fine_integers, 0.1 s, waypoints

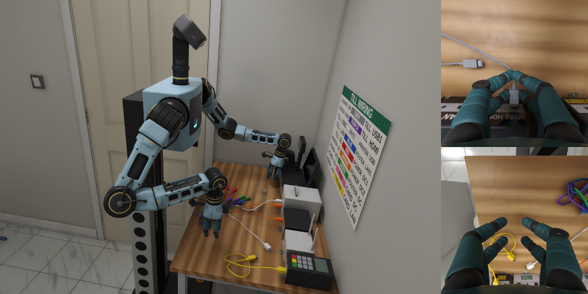R 246 -234 98, 0 0 -100, 0 100 0, 23, tips 19 -19 131, 19 20 131, -19 19 131, -19 -20 131. L 473 315 52, -17 0 -99, 0 100 0, 0, tips 18 2 130, 19 -7 132, -19 -13 131, -19 13 130. Base. Camera 364 -1015 798, -13 90 -41, 98 17 6
24625,-23356,9842,-75,31388,23,2252,1890,-1914,13139,1857,1958,13093,-1857,1873,13124,-1857,-1962,13138,47286,31503,5216,26,-29712,-6,0,1846,232,13034,1857,-663,13188,-1857,-1345,13053,-1857,1273,13043,0,0,0

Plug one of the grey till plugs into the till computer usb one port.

24693,-23360,9823,-74,31386,48,2269,1890,-1964,13086,1857,2100,13100,-1857,1865,13129,-1857,-1930,13129,47543,31572,5296,20,-29709,-8,0,1848,-2553,11040,1857,3580,9554,-1857,2642,10080,-1857,-2677,10070,-18,-17,-12
